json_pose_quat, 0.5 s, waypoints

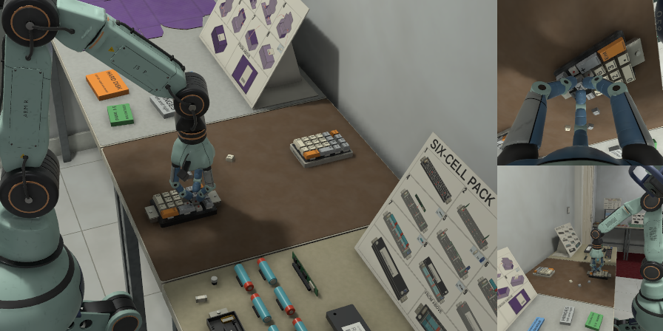R 307 -68 47, 0 -1 -100, -47 88 -1, 12, tips 0 -14 147, 11 7 146, -13 9 146. Base. Camera -119 -1418 1199, 30 74 -61, 93 -37 1
{"arm": {"position": [0.307, -0.068, 0.047], "rotation": [0.001, 0.241, -0.970, 0.005], "gripper": 0.012, "thumb": [0.000, -0.014, 0.147], "index": [0.011, 0.007, 0.146], "middle": [-0.013, 0.009, 0.146]}, "base": [0.000, 0.000, 0.000]}

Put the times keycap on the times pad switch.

{"arm": {"position": [0.306, -0.068, 0.043], "rotation": [0.001, 0.239, -0.971, 0.005], "gripper": 0.000, "thumb": [0.000, -0.013, 0.146], "index": [0.010, 0.007, 0.145], "middle": [-0.011, 0.008, 0.145]}, "base": [0.000, 0.001, 0.001]}
